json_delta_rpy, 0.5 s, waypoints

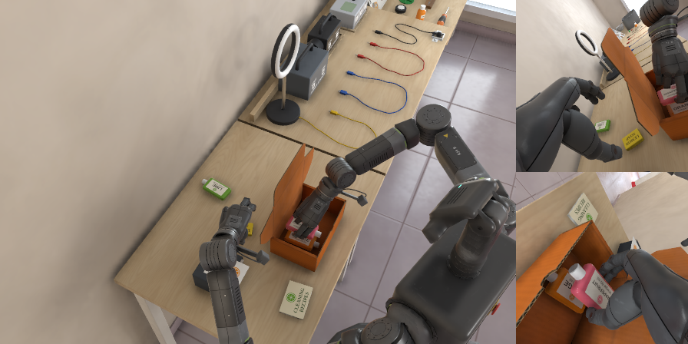R 451 -2 88, 37 11 -92, -30 95 -1, 49, tips 16 15 124, 23 80 125, 7 79 125, -10 42 56, -22 42 51. L 510 182 241, 22 -35 -91, -45 79 -42, 80, tips 15 1 125, 24 -94 125, 7 -94 126, -10 -40 66, -22 -39 59. Base. Camera -17 638 1347, 45 -43 -78, -71 -71 -1

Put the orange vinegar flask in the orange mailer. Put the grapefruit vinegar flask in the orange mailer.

{"right": {"position": {"x": 1.5, "y": 1.9, "z": -44.8}, "rotation": {"roll": 0.4, "pitch": -0.2, "yaw": 0.0}, "grip": 0.36, "thumb": {"thumb_x": 1.0, "thumb_y": 15.0, "thumb_z": -2.0}, "index": {"index_x": 0.0, "index_y": -6.0, "index_z": 0.0}, "middle": {"middle_x": -1.0, "middle_y": -9.0, "middle_z": -1.0}, "ring": {"ring_x": 0.0, "ring_y": 1.0, "ring_z": -1.0}, "little": {"little_x": 0.3, "little_y": 0.0, "little_z": -0.2}}, "left": {"position": {"x": 90.8, "y": -40.7, "z": -104.5}, "rotation": {"roll": 7.4, "pitch": 19.0, "yaw": 2.3}, "thumb": {"thumb_x": -0.1, "thumb_y": 0.2, "thumb_z": -0.1}, "index": {"index_x": -0.1, "index_y": -0.2, "index_z": -0.1}, "middle": {"middle_x": 0.0, "middle_y": -0.2, "middle_z": 0.0}, "ring": {"ring_x": 0.0, "ring_y": 0.3, "ring_z": -0.5}, "little": {"little_x": 0.2, "little_y": 0.0, "little_z": -0.3}}, "base": {"forward": -0.2, "left": 0.1, "turn_left": 0.0}}
